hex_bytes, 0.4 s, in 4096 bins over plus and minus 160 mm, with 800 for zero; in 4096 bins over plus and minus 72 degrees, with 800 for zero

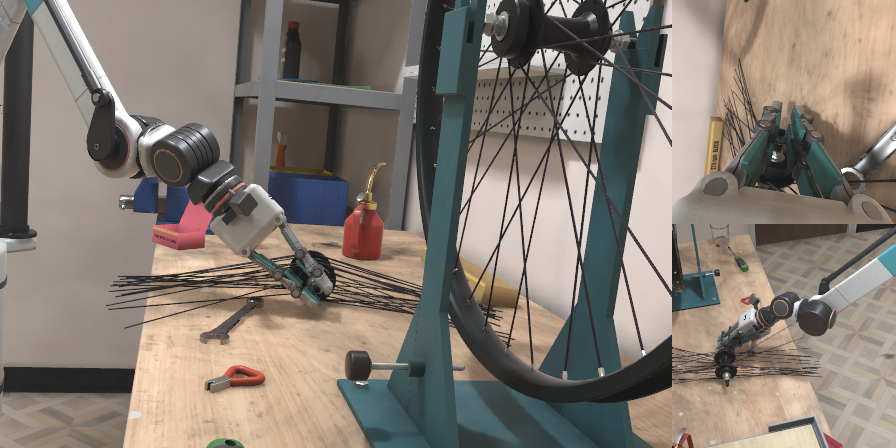R -8 237 948, 76 64 -11, -65 76 -8, 14. Camera 275, 1 15 99, 100 -10 0

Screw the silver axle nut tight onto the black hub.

7FD7B182437780A708FF7
